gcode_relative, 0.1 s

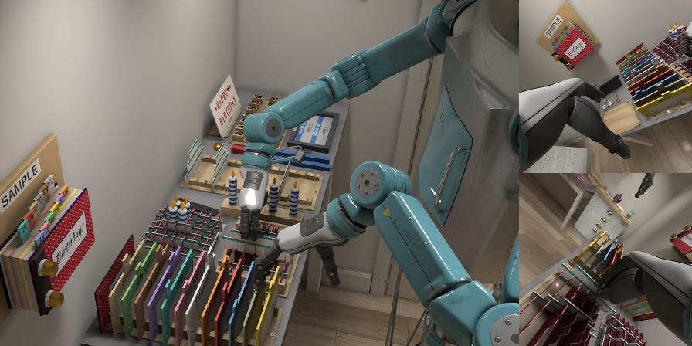R 464 -66 109, 5 9 -99, 23 97 10, 0, tips 15 41 124, 24 54 125, 6 53 125. L 390 230 267, 0 0 -100, -100 0 0, 96, tips 15 12 123, 21 -106 124, 4 -106 125. Base. Camera 480 1007 1016, -2 -82 -57, -100 0 3

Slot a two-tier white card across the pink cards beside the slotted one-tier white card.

T1 G91 G1 X-0.3 Y-0.1 Z-2.3
